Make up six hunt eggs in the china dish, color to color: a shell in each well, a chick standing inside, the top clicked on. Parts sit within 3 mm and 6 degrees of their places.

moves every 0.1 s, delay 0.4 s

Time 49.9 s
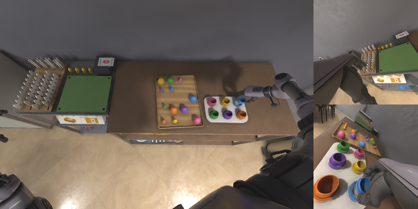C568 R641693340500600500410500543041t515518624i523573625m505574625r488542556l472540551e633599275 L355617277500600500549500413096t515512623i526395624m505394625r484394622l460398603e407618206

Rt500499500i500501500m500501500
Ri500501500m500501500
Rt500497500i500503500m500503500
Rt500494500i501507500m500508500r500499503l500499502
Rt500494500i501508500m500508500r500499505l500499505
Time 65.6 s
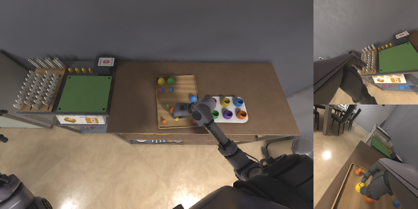C568 R534685308500600500402500518002t515535625i522560625m505544569r488541561l473539555e598642237 L355617277500600500549500413096t515512623i526395624m505394625r484394622l460398603e407618206

R555500521
R555500521
R553499520500500500500
R550500519
R549499520
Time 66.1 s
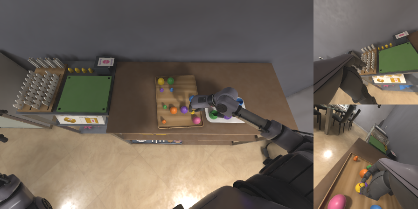C568 R559680318500600500402500517002t515535625i522560625m505544569r488541561l473539555e634609257 L355617277500600500549500413096t515512623i526395624m505394625r484394622l460398603e407618206

R549499520
R551498519
R554499520500500500500
R554499520
R547500517
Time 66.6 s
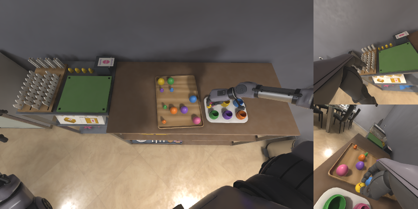C568 R584681327500600500402500517002t515535625i522560625m505544569r488541561l473539555e639573279 L355617277500600500549500413096t515512623i526395624m505394625r484394622l460398603e407618206

R537500513
R523501508
R510501503
hold
hold
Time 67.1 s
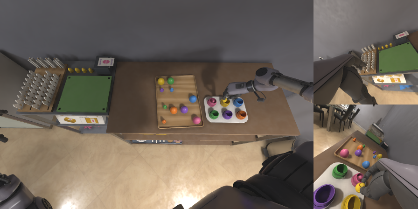C568 R613680339500600501402500518002t515535625i522560625m505544569r488541561l473539555e639579277 L355617277500600500549500413096t515512623i526395624m505394625r484394622l460398603e407618206

R500507500
R500516500
R500525499
R501527499
R501524499
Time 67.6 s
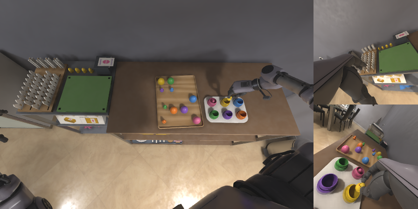C568 R619680341500600500402500518002t515535625i522560625m505544569r488541561l473539555e639583276 L355617277500600500549500413096t515512623i526395624m505394625r484394622l460398603e407618206

R500517500t502504499i500496499
R500509500t501501500i500499500
R500503500t500499500i500501500
hold
Rt499499500i500501500
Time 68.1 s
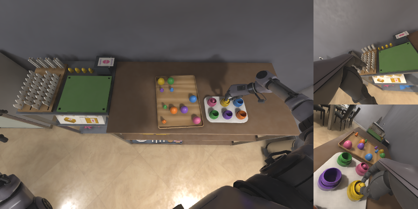C568 R619691340500600500402500518002t515535625i522560625m505544569r488541561l473539555e634599273 L355617277500600500549500413096t515512623i526395624m505394625r484394622l460398603e407618206

Rt500499500i500501500
Rt500498500i500502500
Ri500502500
Rt500498500i500503500
Rt500498500
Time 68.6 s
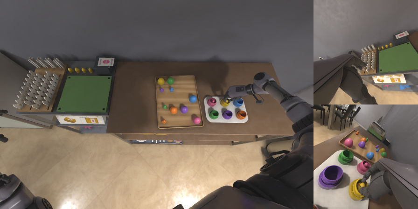C568 R619693340500600500402500518004t515534625i522561626m505544569r488541561l473539555e633601272 L355617277500600500549500413096t515512623i526395624m505394625r484394622l460398603e407618206

Rt500498500
hold
Rt500498500
R500501500
hold
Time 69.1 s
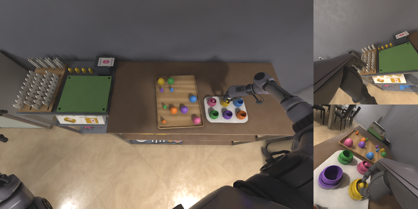C568 R619693340500600500402500518005t515533624i522562625m505544569r488541561l473539555e633601272 L355617277500600500549500413096t515512623i526395624m505394625r484394622l460398603e407618206

R500496500t500496501i500504501
R499486500
R490480503500501500500
R472483508t500499500i500499500m500500502r500499502l500500502
R455491512500502500500i500497500m500500504r500499504l500499503
